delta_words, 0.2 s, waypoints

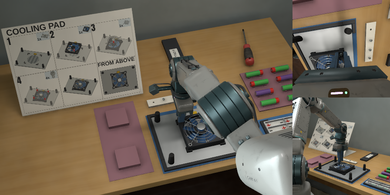R 102 1134 864, 1 100 1, -18 0 98, 15. Base. Camera 1181, -1 77 64, 100 1 0

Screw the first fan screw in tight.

R right 1 down 1 away 1 ccw 29 B500500500
